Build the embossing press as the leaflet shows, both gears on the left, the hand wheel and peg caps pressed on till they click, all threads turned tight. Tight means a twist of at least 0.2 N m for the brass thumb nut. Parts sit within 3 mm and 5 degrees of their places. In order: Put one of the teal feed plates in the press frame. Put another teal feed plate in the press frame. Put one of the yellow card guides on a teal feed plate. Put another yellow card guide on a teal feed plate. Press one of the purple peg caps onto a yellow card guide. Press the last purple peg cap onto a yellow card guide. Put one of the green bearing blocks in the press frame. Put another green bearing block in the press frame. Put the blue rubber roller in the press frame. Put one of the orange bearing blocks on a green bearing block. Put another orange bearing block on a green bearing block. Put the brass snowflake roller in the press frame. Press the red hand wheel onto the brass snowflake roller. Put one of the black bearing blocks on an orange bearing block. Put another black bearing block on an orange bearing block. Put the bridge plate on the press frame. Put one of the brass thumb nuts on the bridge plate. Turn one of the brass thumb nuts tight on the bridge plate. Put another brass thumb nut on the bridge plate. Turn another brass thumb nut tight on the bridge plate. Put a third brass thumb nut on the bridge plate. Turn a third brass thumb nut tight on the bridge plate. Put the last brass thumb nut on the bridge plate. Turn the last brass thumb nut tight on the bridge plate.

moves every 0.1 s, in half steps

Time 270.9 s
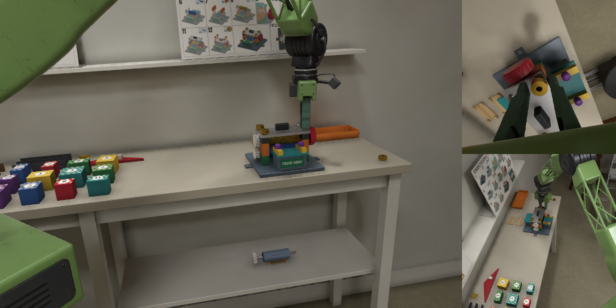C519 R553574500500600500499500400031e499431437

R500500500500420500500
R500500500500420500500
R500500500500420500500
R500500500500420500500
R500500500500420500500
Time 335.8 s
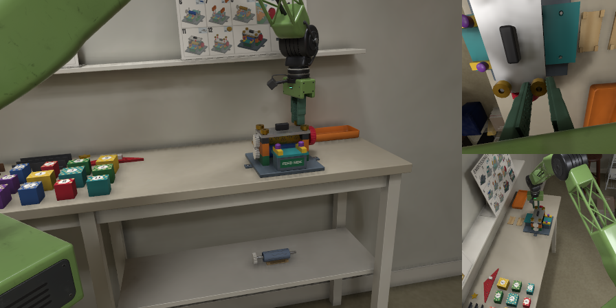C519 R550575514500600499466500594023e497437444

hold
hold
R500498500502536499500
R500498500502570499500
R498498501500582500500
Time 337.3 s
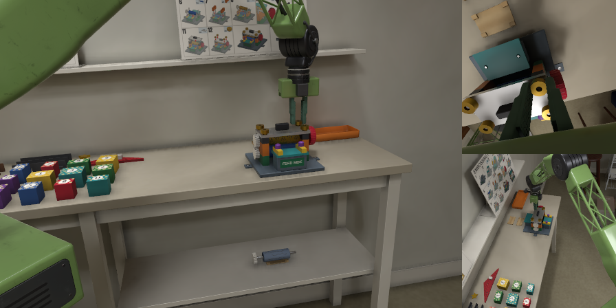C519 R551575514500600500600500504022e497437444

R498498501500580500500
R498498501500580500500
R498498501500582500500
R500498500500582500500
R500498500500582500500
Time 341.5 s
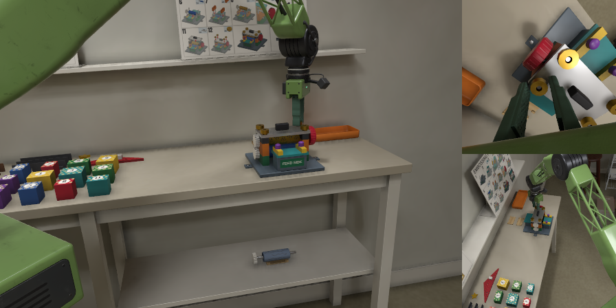C519 R551575514500600500467500406031e497437444

R500500500500422500500
R500500500500420500500
R500500500500420500500
R500500500500420500500
R500500500500420500500
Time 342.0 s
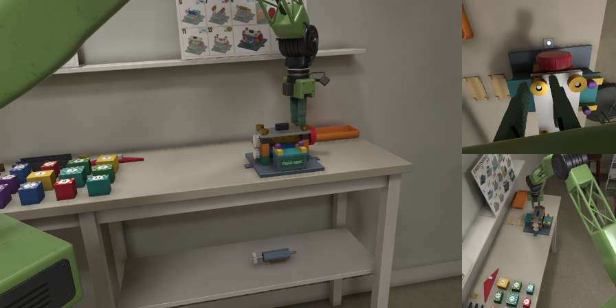C519 R551575514500600500540500408031e497437444

R500500500500420500500
R500500500500420500500
R500500500500420500500
R500500500498422501500
R500500500498422501500
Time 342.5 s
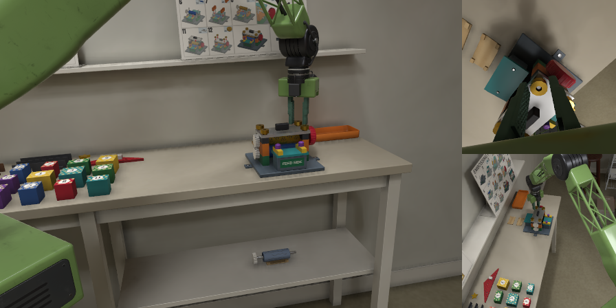C519 R551575514500600500592500461031e497437444

R500500500500420500500
R500500500500420500500
R500500500500420500500
R500500500500420500500
R500500500500420500500
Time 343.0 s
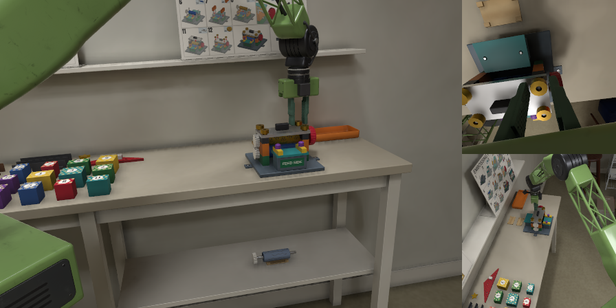C519 R551575514500600500594500535031e497437444

R500500500500420500500
R500500500501420502500
R500500500501422502500
R500500500500422500500
R500500500500420500500
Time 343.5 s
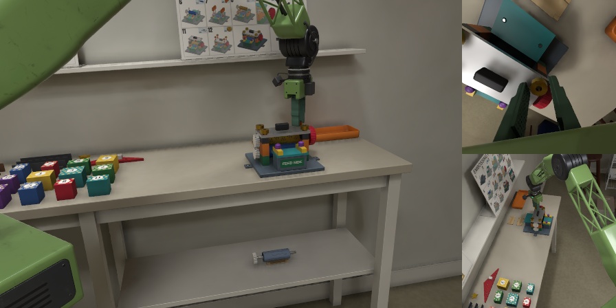C519 R550575514500600500545501589031e497437444

R500500500500420500500
R502500499502420499500
R500500500500420500500
R500498500500420500469
R500500500500442500500
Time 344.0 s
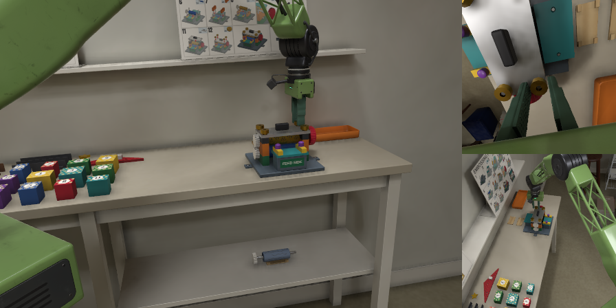C519 R551575514500600500473500596024e497437444

R500500500500474500500
hold
hold
hold
R500500500500534500500
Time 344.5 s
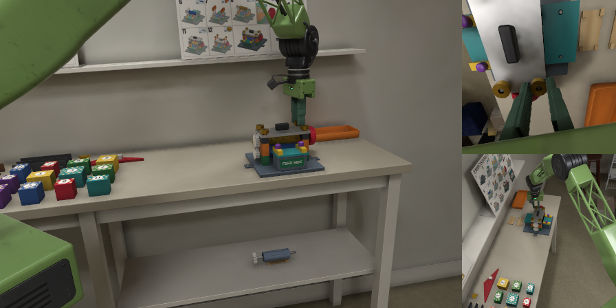C519 R551575514500600500470500595023e497437444

R500500500500568500500
R500500500500580500500
R500500500500580500500
R500500500500580500500
R500500500500580500500
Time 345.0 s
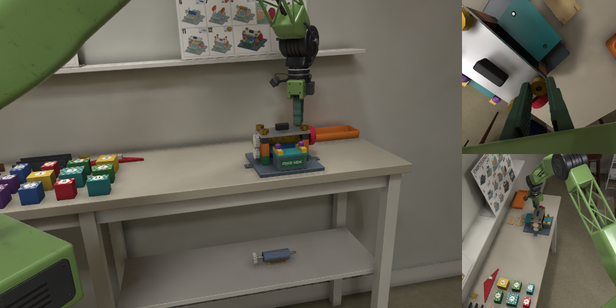C519 R551575514500600500543500590023e497437444

R500500500500580500500
R500500500500580500500
R500500500500580500500
R500500500500580500500
R500500500500580500500
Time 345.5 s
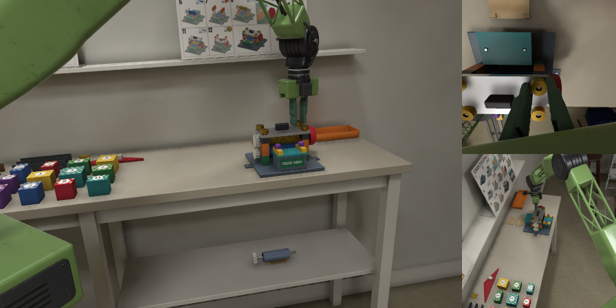C519 R551575514500600500593500536023e497437444

R500500500500578500500
R501500502500578500500
R501500502500580500500
R501500502500580500500
R501500502500580500500
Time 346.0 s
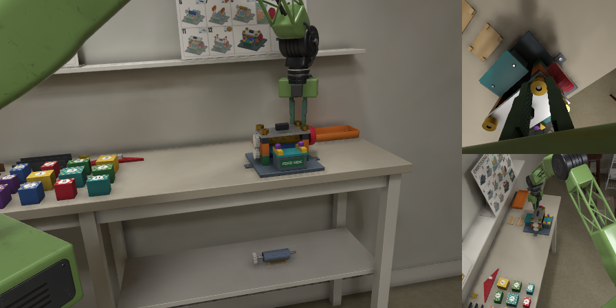C519 R550575514500600500593500463023e497437444

R501500502500580500500
R501500502500580500500
R501500502500580500500
R501500502500580500500
R501500502500580500500
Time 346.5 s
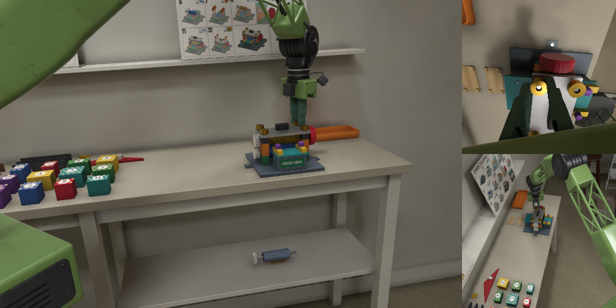C519 R550575514500600500542500409023e497437444

R503500500500580500500
R503500500500580500500
R503500500500580500500
R501500502499580498500
R500500500499580498500
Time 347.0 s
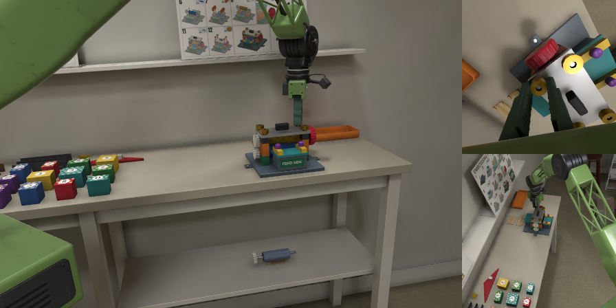C519 R550575514500600500468500405023e497437444

R500500500500580500500
R502500499500580500500
R502500499500580500500
R502500499500580500500
R500500500500580500500
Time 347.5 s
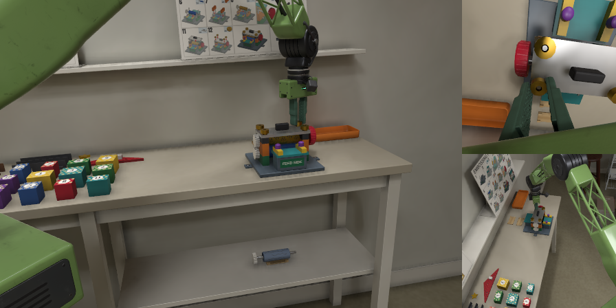C519 R550575514500600500412500453023e497437444

R500500500500580500500
R502500499500580500500
R502500499500574500500
R502500499500564500500
R500500500500558500500
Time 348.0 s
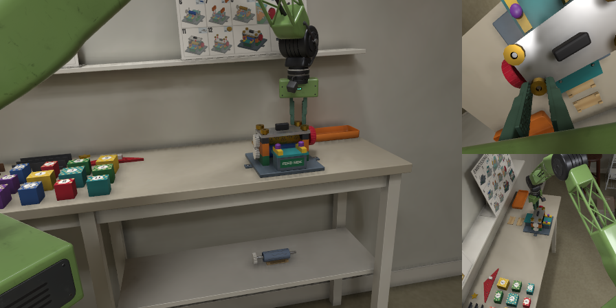C519 R551575514500600500402500518023e497437444

R500500500500558500500
R500500500500546500500
R502500499500526500500
hold
hold
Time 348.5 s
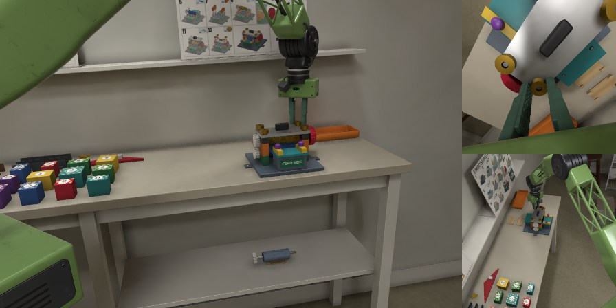C519 R551575514500600500410500543024e497437444

R500500500500500500510
R500500500500500500507
hold
hold
R500496500
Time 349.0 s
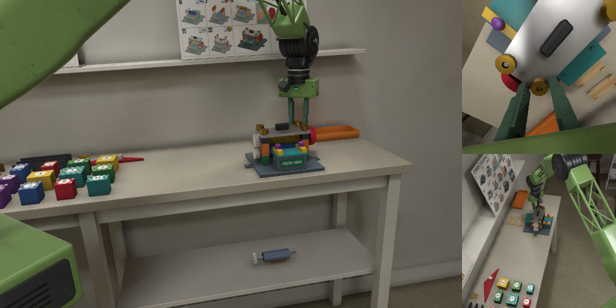C519 R551575514500600500410500543031e497437444

R500480500
R500460500500500500540
R500444500500500500540
R500438500500500500540
R500446500500500500540
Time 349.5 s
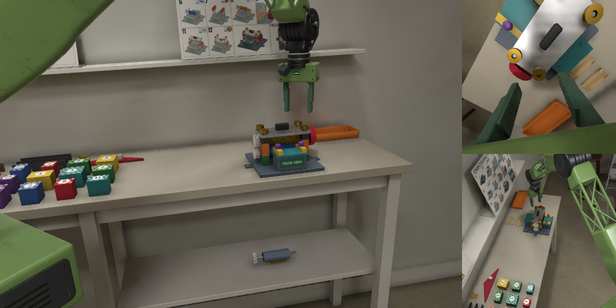C519 R551562514500600500410500543066e494431441

R500462500498500501540
R501486502498500501531
R500502500
R500506500
R500504500
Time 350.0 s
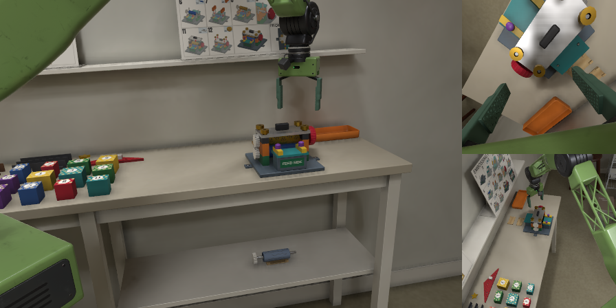C519 R551560514500600500410500543104e494429440

hold
hold
R487488485500496500500
R473474465500490500500
R458454444500482500500
R447448432500478500500
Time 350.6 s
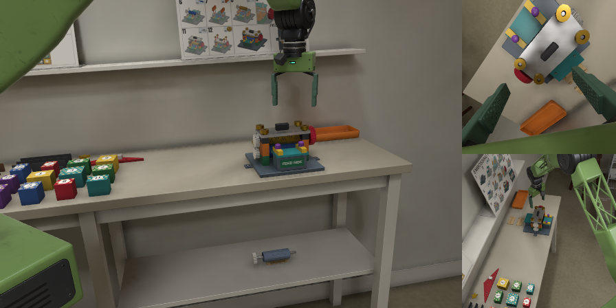C519 R545555507500600500407500537104e490421434

R446444431500478500500
R451448437498480501500
R461464452498484501500
R470476462498488501500
R480494477
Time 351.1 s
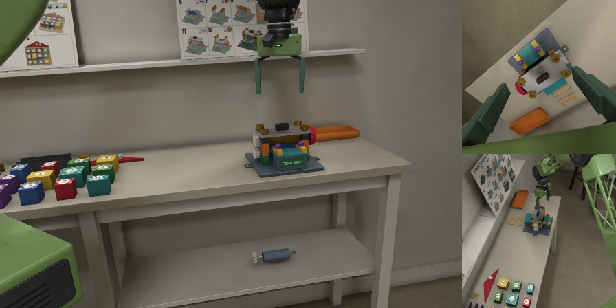C519 R533543492500600500402500520104e480405422

R492510488500496500500
R497512497500498500500
hold
hold
hold
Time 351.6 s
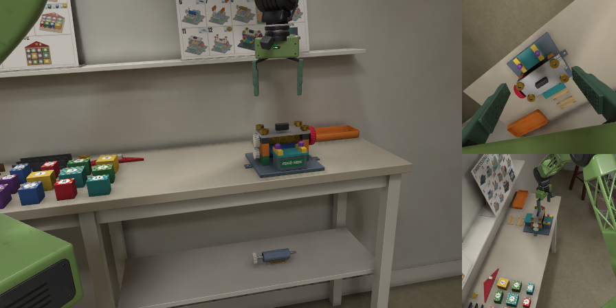C519 R532545490500600500402500519104e480405422

hold
hold
hold
hold
hold
